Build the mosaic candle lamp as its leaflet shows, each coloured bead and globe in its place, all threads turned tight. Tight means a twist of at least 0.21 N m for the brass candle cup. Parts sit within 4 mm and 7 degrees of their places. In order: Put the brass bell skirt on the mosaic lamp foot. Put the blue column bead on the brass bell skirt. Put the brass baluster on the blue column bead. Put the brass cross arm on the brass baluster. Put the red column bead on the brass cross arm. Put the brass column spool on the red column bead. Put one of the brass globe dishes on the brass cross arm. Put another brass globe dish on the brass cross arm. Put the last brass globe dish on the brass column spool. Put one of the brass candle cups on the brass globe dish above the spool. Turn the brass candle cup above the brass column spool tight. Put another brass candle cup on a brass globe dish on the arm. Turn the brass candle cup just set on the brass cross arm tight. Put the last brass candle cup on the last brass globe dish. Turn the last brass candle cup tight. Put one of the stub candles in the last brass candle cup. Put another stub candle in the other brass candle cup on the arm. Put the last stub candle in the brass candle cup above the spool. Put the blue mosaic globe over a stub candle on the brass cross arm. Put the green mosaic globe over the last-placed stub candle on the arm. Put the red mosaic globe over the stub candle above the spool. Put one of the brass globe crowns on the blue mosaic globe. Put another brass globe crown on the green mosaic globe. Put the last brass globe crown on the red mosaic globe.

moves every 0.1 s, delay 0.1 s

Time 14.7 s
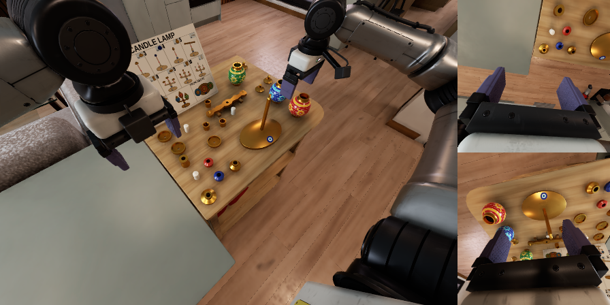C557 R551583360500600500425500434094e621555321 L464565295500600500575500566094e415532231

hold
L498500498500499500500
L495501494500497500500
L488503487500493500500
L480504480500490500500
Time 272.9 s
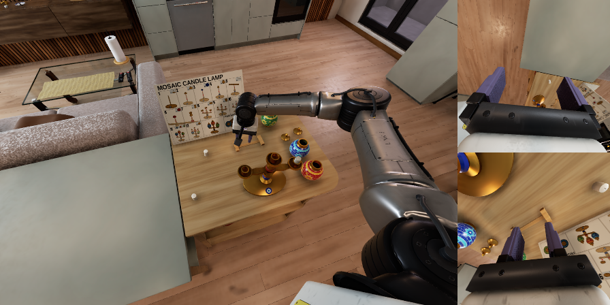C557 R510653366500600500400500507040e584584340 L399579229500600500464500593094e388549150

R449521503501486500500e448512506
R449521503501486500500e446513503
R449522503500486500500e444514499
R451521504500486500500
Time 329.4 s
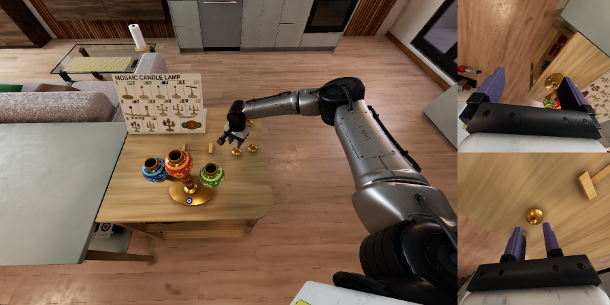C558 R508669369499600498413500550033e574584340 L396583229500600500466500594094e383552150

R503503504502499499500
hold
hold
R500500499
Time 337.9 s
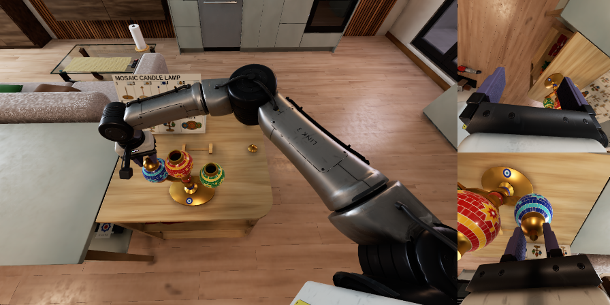C558 R431627322500600500404500473033e511567327 L396583229500600500466500594094e383552150

R504480502500499500500
R510473506500497500500
R522474512500494500500
R534481519500491500500e534486516
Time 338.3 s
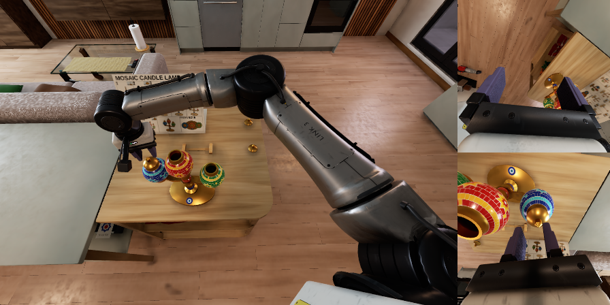C558 R434618323500600500405500470033e514563328 L396583229500600500466500594094e384552150

R543488523500489499500
R546491525500488499500
R546497525500488500500
R546504525500487500500e546500513
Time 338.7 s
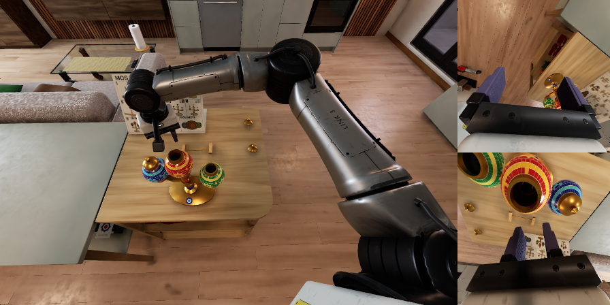C558 R452613333500600500411500455033e531558336 L396583229500600500466500594094e383552150

R545513524500487500500
R543520523500487500500
R540527522500488499500
R538530521500488499500
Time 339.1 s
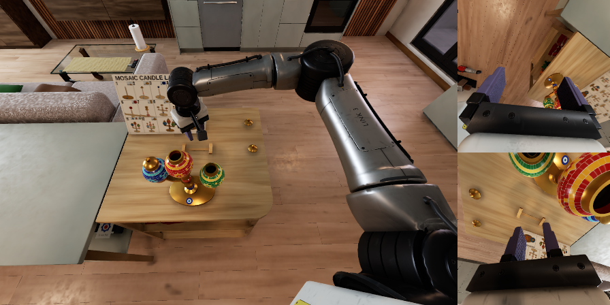C558 R473621344500600500423500437033e554563341 L396583229500600500466500594094e383552150

R537533520500488500500
R537533520500488500500e530514501
R538533520500488500500e528512500
R537532520500488500500
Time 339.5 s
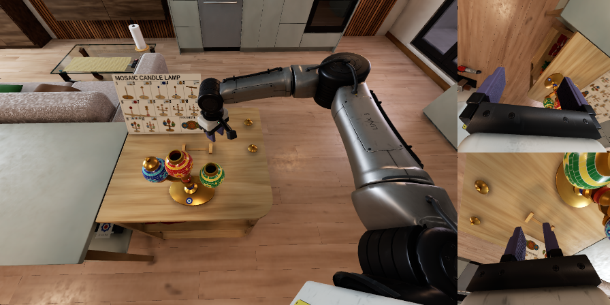C558 R489635353500600500436500424033e568569341 L396583229500600500466500594094e383552150

R537532520500488500500
R537533520500489500500
R537532520500489500500
R537532520500488500500
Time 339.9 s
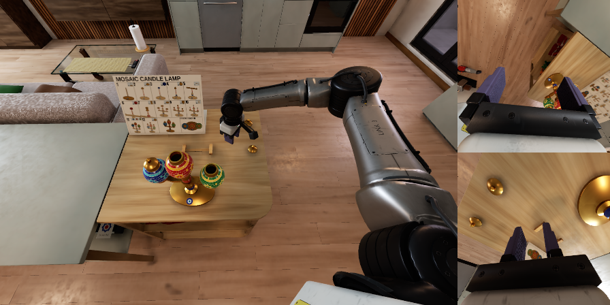C557 R507649361500600500449500414033e580575339 L397582229500600500466500594094e384551150

R537532521500488500500
R537532520501488500500
R536531519501489500500e515508496
R534529518500489500500e511507497
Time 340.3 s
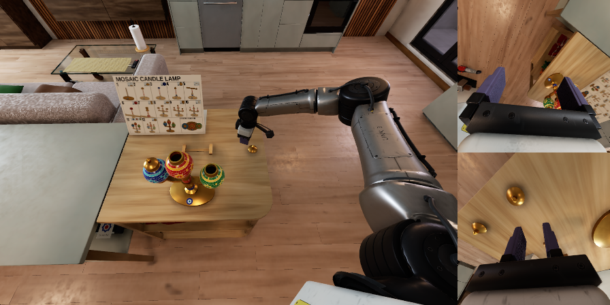C557 R523663369500600500465500406033e588579337 L397582229500600500466500594094e384551150

R527523515500491500500
R518515510500494500500
R510509506
hold
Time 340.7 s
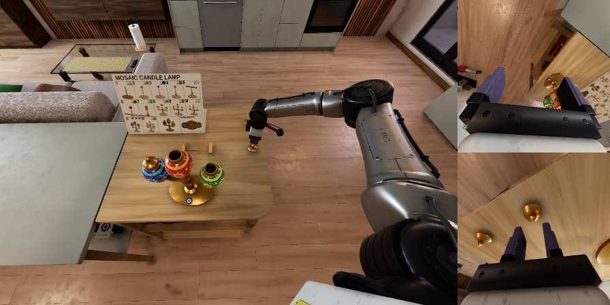C558 R530670374500600500475500403033e589582337 L396583229500600500466500594094e383552150

R501501501
hold
hold
hold
R499507499
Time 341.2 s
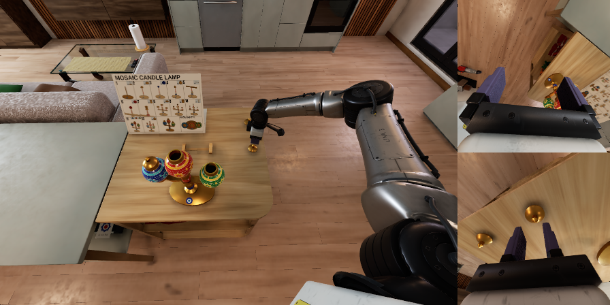C558 R530671375500600500475500403033e589583337 L396583229500600500466500594094e383552150

R498516499
R498525499
R498527500
R499523500
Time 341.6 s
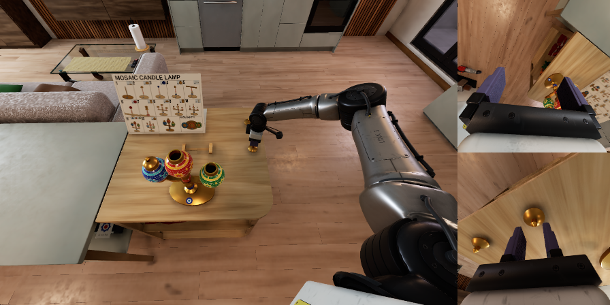C558 R529678375500600500475500403033e585587337 L396583229500600500466500594094e383552150

R500517500
R500509500
hold
hold
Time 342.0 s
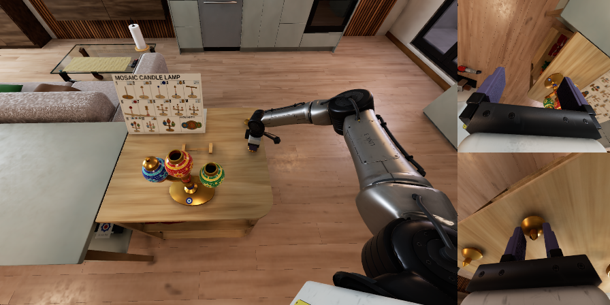C558 R529684375500600500475500403033e583590337 L396583229500600500466500594094e383552150

R500500500500499500467
R500500500
hold
hold
hold
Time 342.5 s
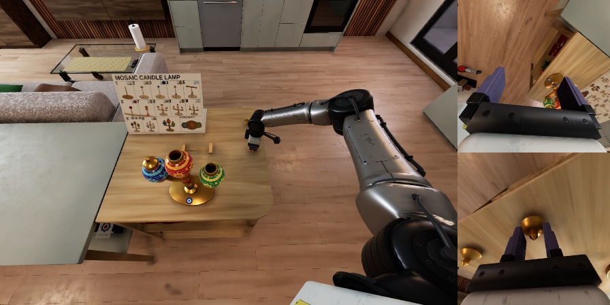C558 R529684375500600500476500403032e583590337 L396583229500600500466500594094e383552150

hold
hold
hold
hold
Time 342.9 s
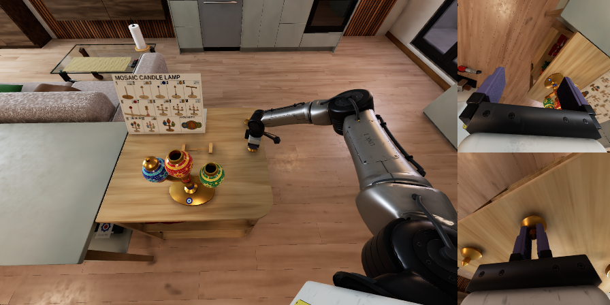C558 R529684375500600500476500403013e583590337 L396583229500600500466500594094e383552150

hold
R500492500
R500483499e505488501
R497470497501498500500
R493461492500496500500
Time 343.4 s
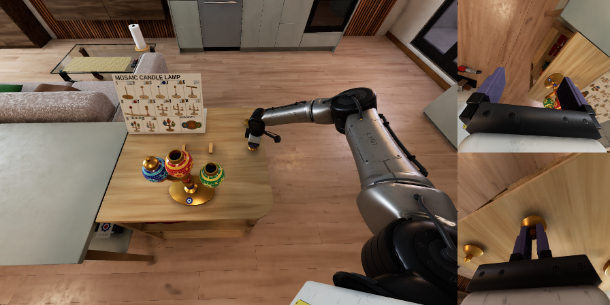C558 R529680374500600500476500403013e586585337 L396583229500600500466500594094e384552150

R486460482500491500500
R479463473500487500500
R475466469499484500500
R473467467499483499500
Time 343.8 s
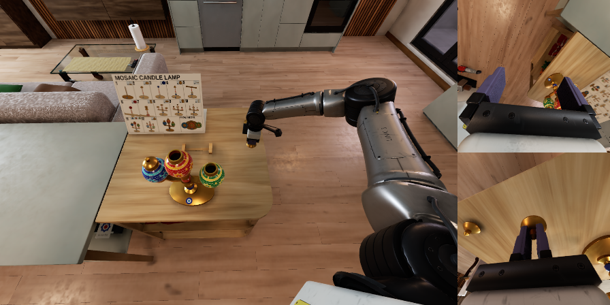C558 R524665367500600501488501401013e589580337 L396583229500600500466500594094e383552150

R473467467500483499500e493485503
R473466466500483500500e489485504
R474467467499483500500e488485504
R474467467499483500500
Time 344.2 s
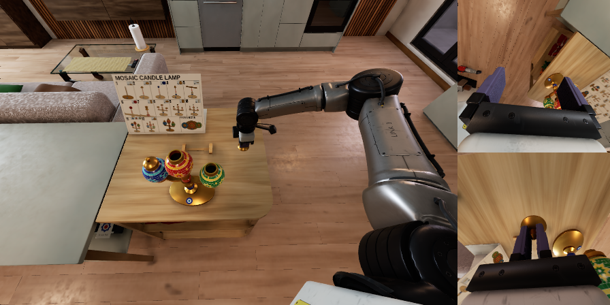C558 R511649352500600501516501401013e586573338 L396583229500600500466500594094e383553150

R473466467499483500500
R474467467500483500500
R474467466500483500500
R474467466499483500500
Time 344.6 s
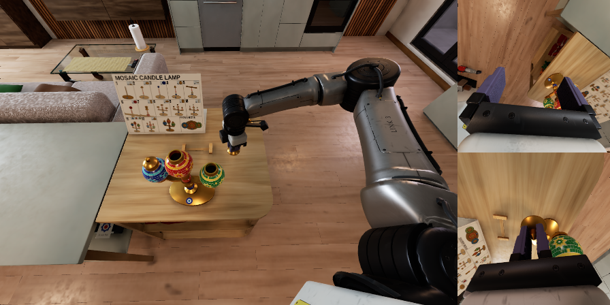C558 R501636339500600501538501407013e580569340 L396583229500600500466500594094e383552150

R473467467499483500500
R474468468500483500500e472482502
R476470470500485500500e471480500
R480474474500487500500
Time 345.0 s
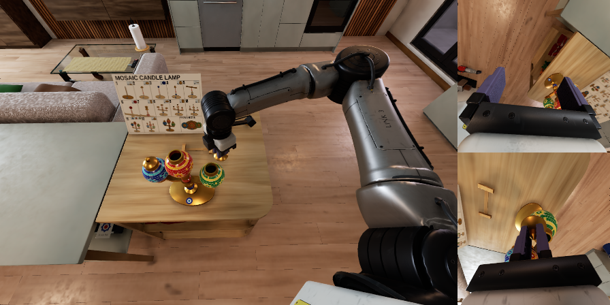C558 R490622325500600500560500420013e569563341 L396583229500600500466500594094e383552150

R486482481499490500500
R491488489499494500500
R496495495
R499499499500499500500
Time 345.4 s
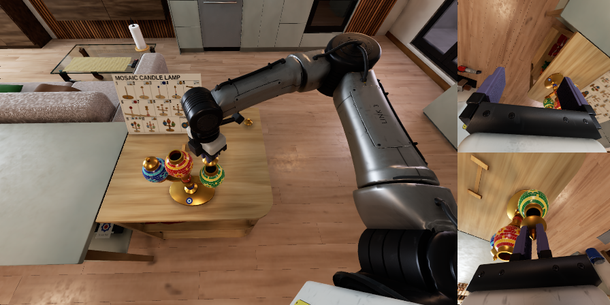C558 R483613316500600500571500430013e561558341 L396583229500600500466500594094e383552150

R500500500
hold
hold
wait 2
R500508500
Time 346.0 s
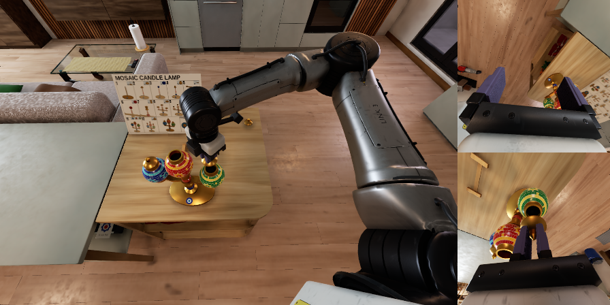C558 R483613316500600500572500431013e560558340 L396583229500600500466500594094e383552150

R499516500
R499522500
R499523500
R500518500
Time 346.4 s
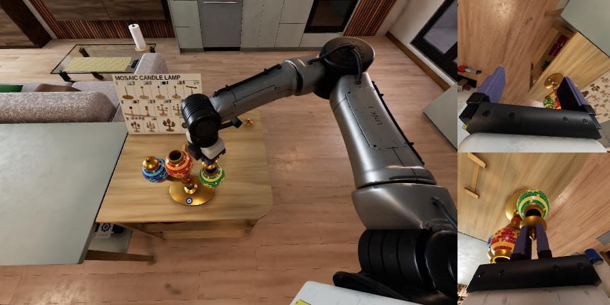C558 R482620316500600500572500431013e559562341 L396583229500600500466500594094e383552150

R500511500
R500507500
R500505500
R500504500
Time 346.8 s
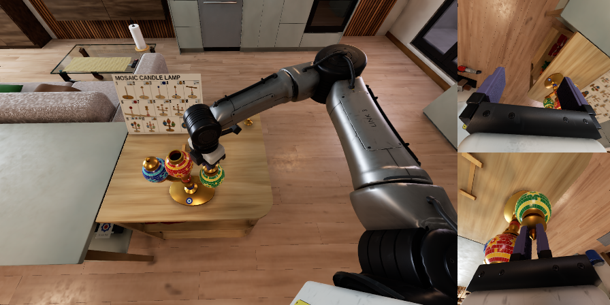C558 R482625316500600500572500431013e559564341 L396583229500600500466500594094e383552150

R500505500
R500506500
R500505500
R500503500
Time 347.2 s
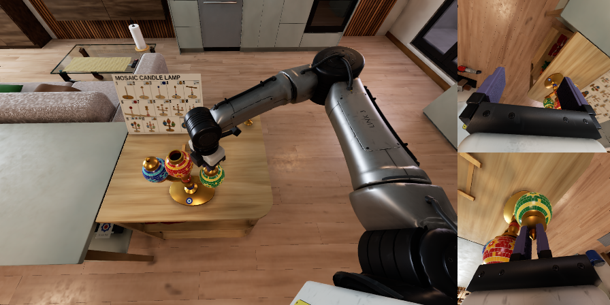C558 R482627316500600500572500431013e558565341 L396583229500600500466500594094e383552150

hold
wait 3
R500501500501500500520
hold
R500501500500500500500
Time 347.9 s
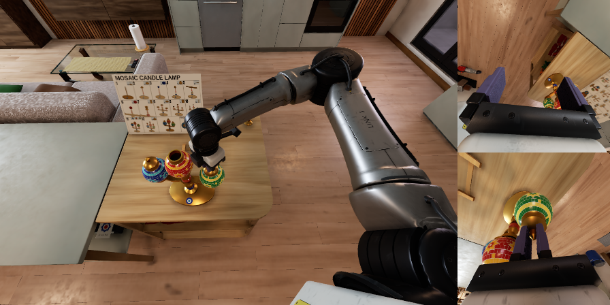C558 R482627316500600500572500431013e558565341 L396583229500600500466500594094e383552150

hold
hold
hold
R501496500e499494499
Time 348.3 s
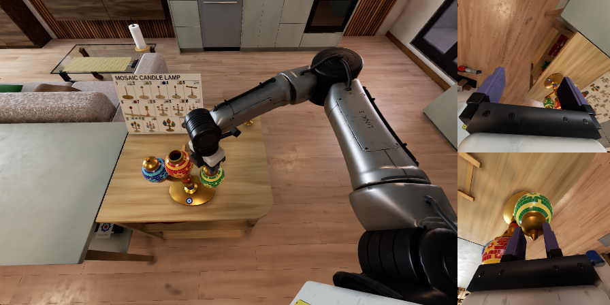C558 R482628316500600500572500431033e558565341 L396583229500600500466500594094e383552150

R501488500
R503483506501499499500
R507483517503497498500
R512493529504494496500
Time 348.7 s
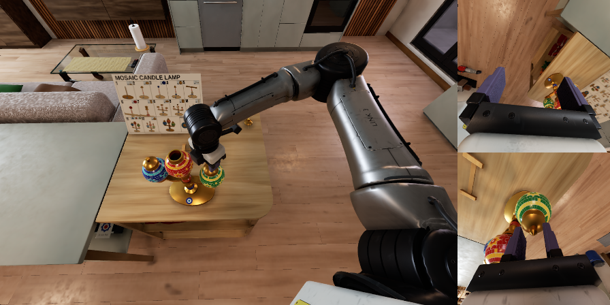C558 R483623318501600501573500431033e561561341 L396583229500600500466500594094e383552150

R517508540506491494500
R520520545508491494500
R520523546508490494500e513506500
R520523547508490494500e512505500
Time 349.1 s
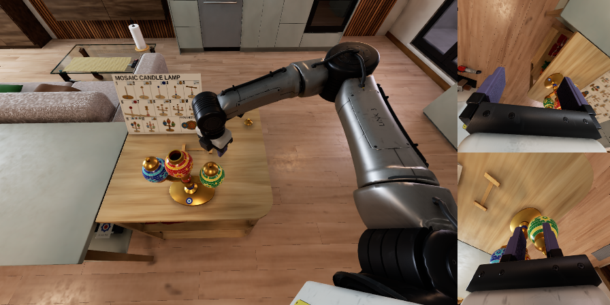C558 R491627335508599511581500441033e567563341 L396583229500600500466500594094e383552150

R520522548509490495500e512506500
R520522547509490496500e512506499
R520523547509490495500
R520522547510490496500
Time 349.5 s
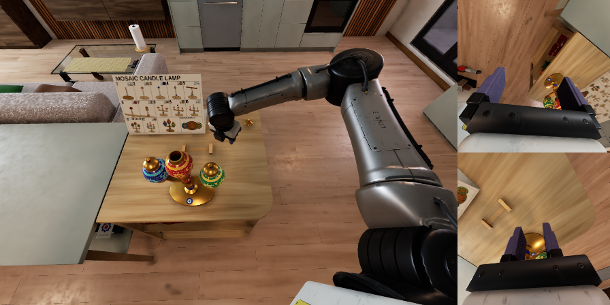C557 R501635354513596524588500453033e573565340 L397582229500600500466500594094e384552150

R519520547510490496500
R519522547510490496500
R519522547510490497500
R519522547510490498500e505508500
